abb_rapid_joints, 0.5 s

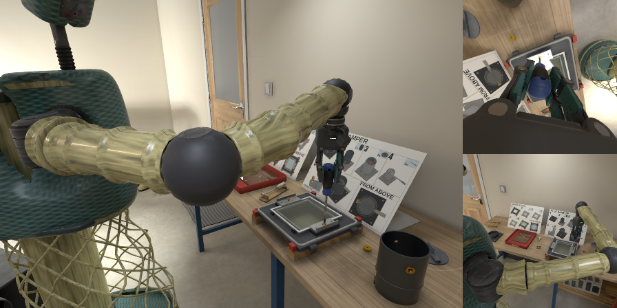R joints 93 41 94 90 -88 -95 153, 829 -200 241, 0 1 -100, -97 25 0, 31. Torso joints 659. Base. Camera 518 -896 568, 3 94 -33, 100 -6 -6
MoveAbsJ [92.6,41.0,93.6,89.6,-87.8,-95.2,153.5], vmax, fine, tool0;
g_MoveTo 31.3;
Set_torso [658.6];
Set_base [0.0,0.0,0.0];

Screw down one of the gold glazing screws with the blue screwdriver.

MoveAbsJ [91.6,40.9,94.7,89.5,-88.5,-96.0,94.7], vmax, fine, tool0;
g_MoveTo 21.8;
Set_torso [661.7];
